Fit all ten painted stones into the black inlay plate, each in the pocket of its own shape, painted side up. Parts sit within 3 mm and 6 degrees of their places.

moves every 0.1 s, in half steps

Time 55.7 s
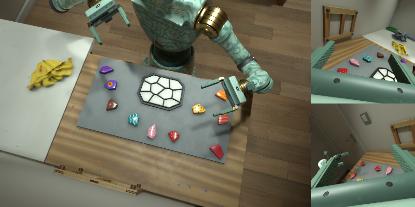C571 R462669374547508412414527457110e385708449 L547707324405507469469497595110e610756390

hold
R502492502e506502496 L500492502e508488504
R502476504e513498489 L502476504e521466511
R504460506e520488491 L502460504498500500500e527446513
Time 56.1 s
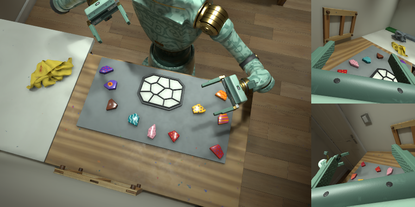C571 R462666374547508412414527457110e386708447 L547704325405507469469497595110e612752391

R502452506e520478497 L502452502e525438513
R500454502e518474501 L500454500e523438511
R498466496e516480505 L500466500e519446511
R496482494e512494501 L498482498502500500500e514464509
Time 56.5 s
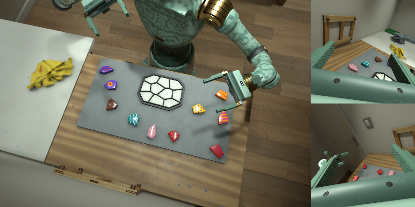C571 R463657374547508412414527456110e390703447 L547695325405507469469498595110e617739393

R496496496e506504498 L498496498e508484506
hold
hold
hold
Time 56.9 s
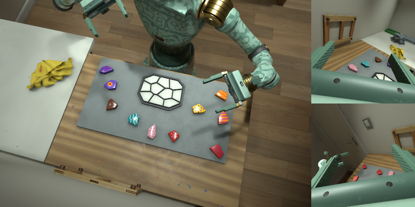C571 R462657374547508412414527457110e391703447 L547695324405507469469497595110e619737394

hold
B500502504
B499507517
B497514535
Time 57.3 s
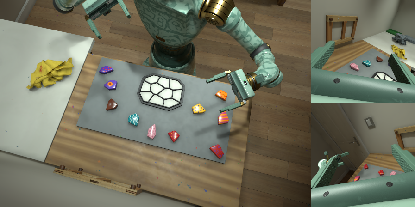C571 R464657372549507413415527455110e392703444 L550695325406507467467497594110e621737395

R508498500 B496521550
B496525559
B495526562
B495524558
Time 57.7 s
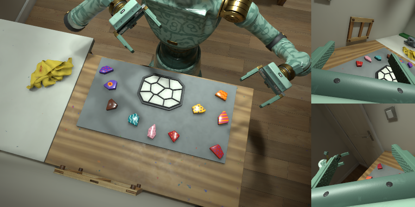C571 R495657359564508424425527439110e408703419 L589695328414507450449497586110e641737409

B496520549
L498498502 B498514534
B499507516
hold
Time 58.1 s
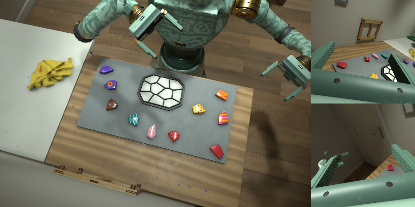C571 R510657355571508430431527433110e420703404 L605695332418507442442497582110e653737420

hold
hold
hold
hold
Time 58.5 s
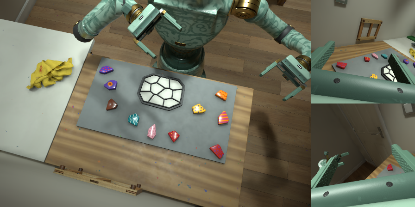C571 R509657355570508429430527433110e420703404 L605695332418507443442497582110e653737420

hold
R492508504508502500500 L492502494502502502500
R484518509520506501500 L483508485506504504500
R469536516536512502500 L469516476510506505500
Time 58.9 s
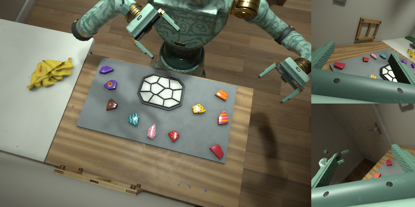C571 R507659356569513429429532437110e418702405 L603696331417507444444494582110e653736418

R453554522552520503500 L454522466512510505500
R439568527562528503500 L440526459514512505500
R430578534566532503500 L430530456518514503500
R424582536564536505500 L422532456520514501500
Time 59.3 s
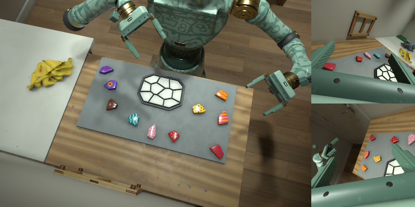C571 R493676363552550431418553476110e411695413 L588702321411510455453481586110e654733408

R422584538558540507500 L416534458520514497500
R420584538552542507500 L414536460520514493500e490472424
R418584538548542508500 L414538462519514489500e480476421
R418584538544542508500 L412542466519512485500e470478419
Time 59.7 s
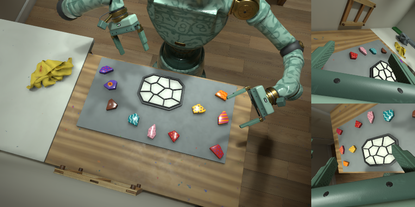C571 R477692370531574441415550518110e404692424 L571709313408519466461472588110e652727391

R418584540541542510460 L414546468519510481500e460482422
R418584540535540512460 L420554468519506473500e454482422
R420586538531540512465 L428562466516504465476e448480425
R420588538529540513500 L450574460514498457500e449476433
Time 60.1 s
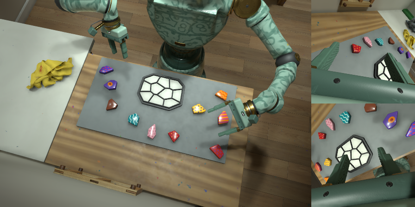C571 R457714379506591459426531559058e400693438 L551723305414545476460468586086e642723375

R422588538525538513500 L474580455512494451500e451474440
R426588536523536513500 L501582450509488447500
R428588534521534515500 L523580447505482450500
R432592534517532515500 L543572446500480454500
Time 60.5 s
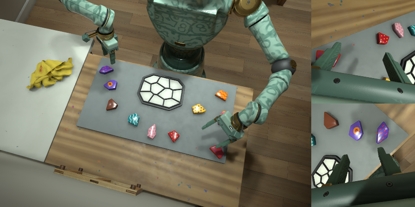C571 R441734387488596476442513581058e398695450 L553741293439574472442482579086e633718364

R438594531515530515500 L556564451498482458500
R451588525511526513500 L556554459498482466500
R467580516509522512500 L550544467497484476500
R482558507504514508500 L537532478497490484500
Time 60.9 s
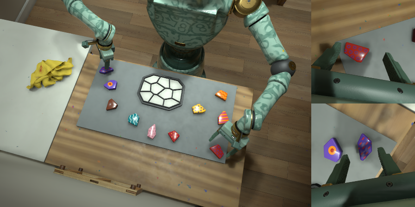C571 R431753392476596487458501591058e398699454 L564752285460585464430497572086e630715361

R494534502502506504500 L523522487497494490500
R498516502 L510510495
hold
hold
hold
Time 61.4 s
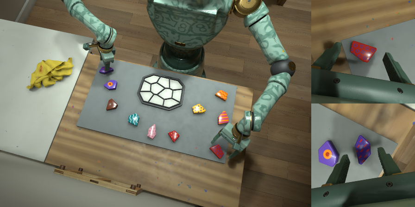C571 R431756392475596488459500591058e398701454 L566755283463585463429500570086e630716361

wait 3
R502498500
L500498502
hold
hold
L492500496
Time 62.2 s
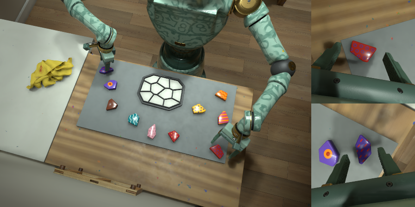C571 R431756392475596488459500591058e398701454 L566755284463585463429500570086e630716361

L486504491500502500500
L481508489500504498500
L484512491
L488522495
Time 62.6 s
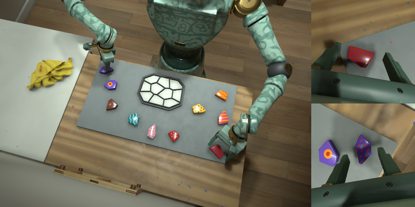C571 R431756392475596488459500591058e398701454 L562756282463586464430501572086e626716359

L496532498
L500534500
L500530500
L500520500
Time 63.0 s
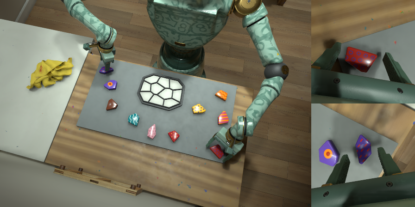C571 R431756392475596488459500591058e398701454 L561764281463586464430501572086e625719360

L500510500500500500475
hold
hold
L500498502
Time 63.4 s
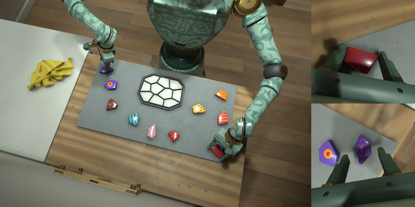C571 R431756392475596488459500591058e398701454 L561765281463586464430500572065e624720360

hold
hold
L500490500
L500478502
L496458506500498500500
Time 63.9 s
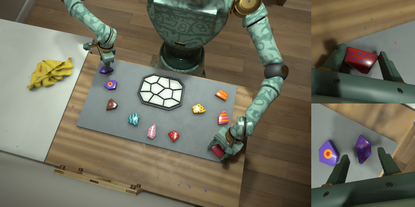C571 R431756392475596488459500591058e398701454 L561762281464586464430500572065e625719360

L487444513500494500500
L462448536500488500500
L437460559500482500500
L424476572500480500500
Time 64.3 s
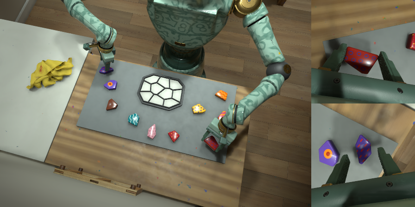C571 R431756392475596488459500591058e398701454 L553753289467586460424501565065e626716359

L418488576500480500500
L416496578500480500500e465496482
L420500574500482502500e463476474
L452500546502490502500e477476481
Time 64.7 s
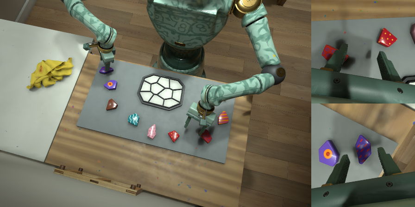C571 R431756392475596488459500591058e398701454 L534751307473585455415501552061e619715355

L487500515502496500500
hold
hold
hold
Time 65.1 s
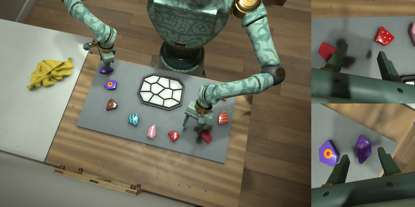C571 R431756392475596488459500591058e398701454 L534751307474586455414501552061e618713354

L512500497500508500522
L528500493500520500500
L549502487502536500500
L567506481502548498500
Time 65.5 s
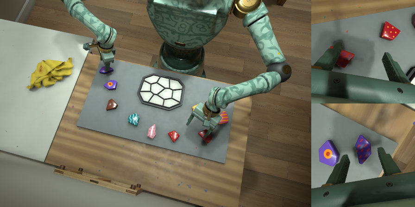C571 R431756392475596488459500591058e398701454 L542752305466586462426501568083e624713357

L575510478502554498500
L571516480502554500500
L549518485502542500500
L524520493502526498500
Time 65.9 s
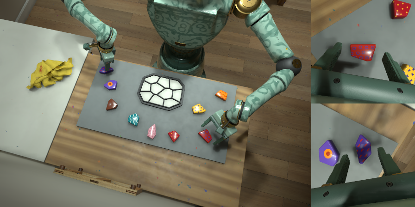C571 R431755392475596488459500591058e398701454 L554755301457587476452500588083e634711361

L508514498500514498500
hold
hold
L500498502
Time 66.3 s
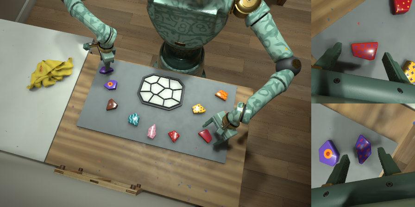C571 R431755392475596488459500591058e398701454 L555757301456587479457501590083e633711361

L498500502
L490512501500502500500
L484526499500504500500
L484532499500504500500
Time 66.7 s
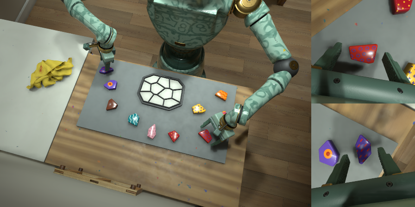C571 R431756392475596488459500591058e398701454 L552761300456587480459500591083e632712361

L488530499500504500500
L492520500
L498512500500500500475
hold
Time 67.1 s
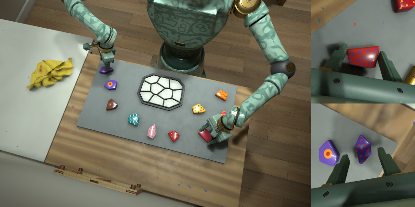C571 R431756392475596488459500591058e398701454 L551765300455587480460500592062e630714360

hold
hold
L500500500500500500495
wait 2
L500490500
L498476502
L492456506500496500500
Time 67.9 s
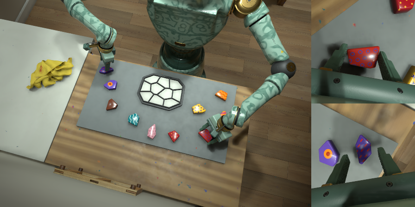C571 R431756392475596488459500591058e398701454 L551763300455587480460500592062e630714360

L483442515500490500500
L454446538500484500500
L425460560500478500500
L410480573500474500500
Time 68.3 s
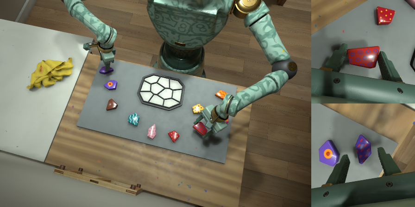C571 R431755392475596488459500591058e398701454 L541752308458587475449501586062e628711358

L404492577500474500500
L404498577500476500500
L404498577502476502500
L404498577502474502500e406486469
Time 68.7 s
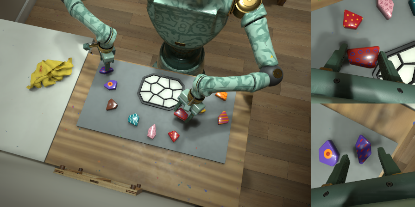C571 R431756392474596488459500591058e398701454 L523751323463587468436500577062e613713352

L404500577500474500500e396454465
L408502575500476500500e388440472
L417506570500476500500e387442484
L442514549500482500500e414458494
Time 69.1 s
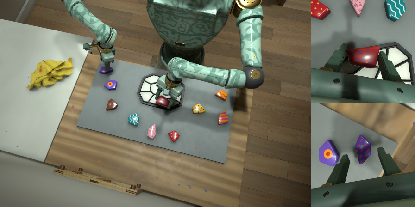C571 R431756392474596488459500591058e398701454 L501752341470587461421500561062e589702346

L467518528500490502500e448476501
L487512513502494502500
hold
hold
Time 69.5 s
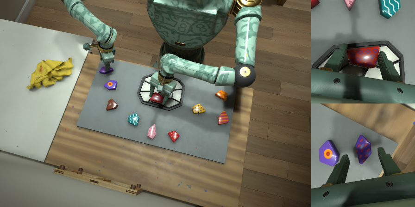C571 R431756392475596488459500591058e398701454 L496755345472587460418500557062e582699347

hold
R498510500 L498510504498502500500
R496522498500502500500 L494520506e492500500
R494534498500504500500 L494526504e490494501
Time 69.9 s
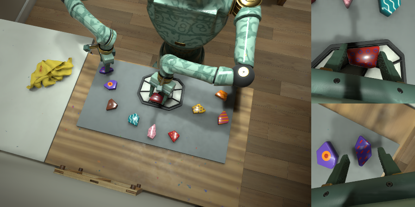C571 R430758392474596488460500591058e398702454 L496757346472587459418500557062e581700347

R494540496 L498528502500502500500e494492500
R496536498500502502500 L502522502e496492500
R498526500 L502510502500500500510e496492498
R498514500 L500502500500500500507e498496498
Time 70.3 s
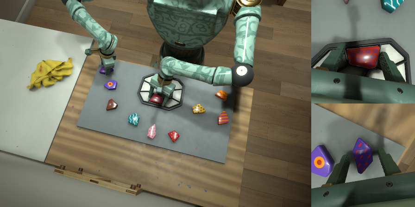C571 R429766391473596489461500592058e399705453 L496762346471587459419500558072e579698347

R500506500500500500474 L500500500e500498500
R500502500
hold
hold
hold
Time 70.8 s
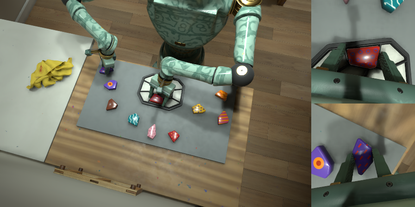C571 R429767391473596489461500592037e399705453 L496762346471587460419500558069e579698347

hold
R500492502 L500490502
R500480502500498500500 L500478500500498500500
R504464500498484500500 L501460488500492500500
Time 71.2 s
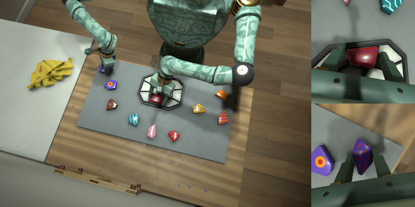C571 R429764391474596488459500591037e399704454 L496759345472587459418500557069e579696346

R508456500498468500500 L504448470498486502491
R518458497500452500500 L507454434498478502500
R530464494500442500500 L509470401498472502500
R540474492500438500500 L512486385496468500500
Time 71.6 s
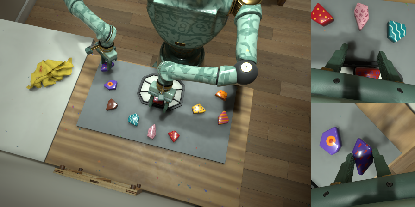C571 R434755390480596479428500570037e398700457 L497751329479586454409500542060e581692346

R544480490500438502500 L514494383496468500500
R546486490500438502500 L512500387496470502500e480492503
R550492489500436500500 L511506397494472502500e470494504
R550494489500436500500 L508508423494478500500
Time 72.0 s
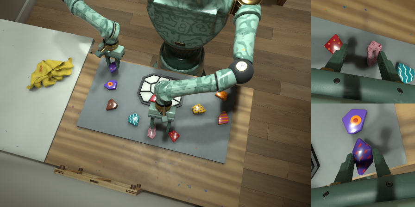C571 R444753388491596472404500528037e398700455 L499752305489585448402500521060e576691347

R548496490500438500500 L506512454496486500500
R550498491500438500500 L503508480
R550500491500436500500
R550500489500436500500
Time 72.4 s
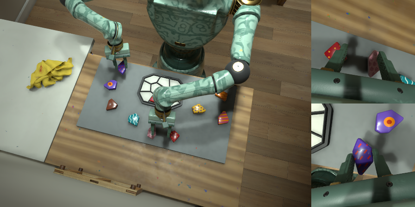C571 R453753386503596471401499486037e398702451 L499753301491584446401500517060e574693347

R550498489500438498500
R550498489500438498500
R548500492500436500500e506502464
R548500490500436500500
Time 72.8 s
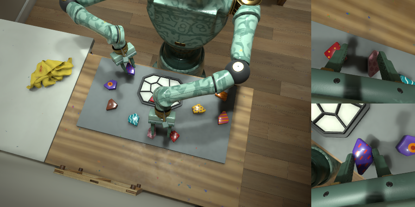C571 R464753383517596476419500442037e400703443 L499753301491584446401500517060e574693347

R550498489500438500500
R550498491500438500500
R550498491500436500500
R550500491500436500500
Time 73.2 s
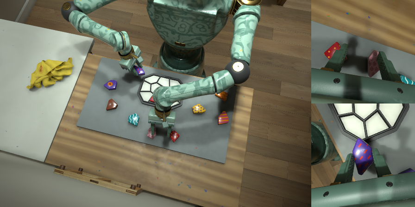C571 R476753381527596489460500408037e403705432 L499753301491584446401500517060e574693347

R548500490500438500500
R548502490500438500500
R550504489498436500500
R546508492498438500500
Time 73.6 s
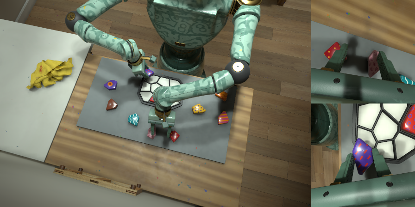C571 R487754378529596502508500400037e409705418 L499753301491584446401500517060e574693347

R542510492500444500500
R528512495500458500500 L500498500
R514510497500474500500
R506506500500488500500
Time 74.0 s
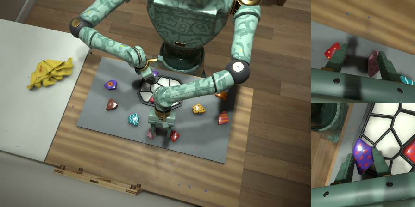C571 R492756377528596511534500406037e415704410 L499753301491584446401500517060e574693347

hold
hold
hold
R500510498
R502522494498502502500
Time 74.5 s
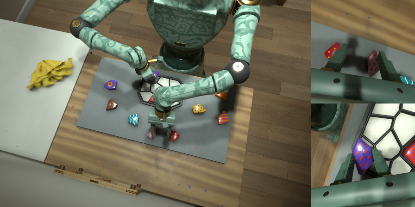C571 R492757377528596510535500406037e415705409 L499753301491584446401500517060e574693347

R502528494
R500528498
R500520500
R500510500500500500510
